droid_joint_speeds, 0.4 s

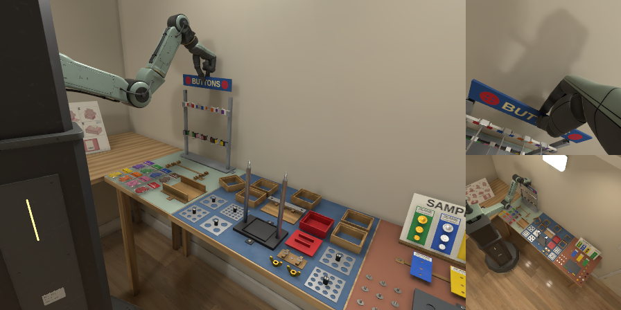R joints 76 63 82 -8 -102 5, 249 -736 441, -1 -11 -99, 6 -99 11, 0, tips 19 47 148, 22 64 149, 8 54 76, -14 52 67. Torso joints 598. Base. Camera -827 -32 552, 72 -60 -36, -63 -78 4

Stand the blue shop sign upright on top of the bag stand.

[-0.01, -0.01, -0.04, -0.02, 0.04, 0.00, 1.00, 0.000, 0.000, 0.000, 0.000, 0.000, 0.000, 0.000, 0.000, 0.000, 0.000, 0.000, 0.000, 0.000, 0.000, 0.000, 0.000]
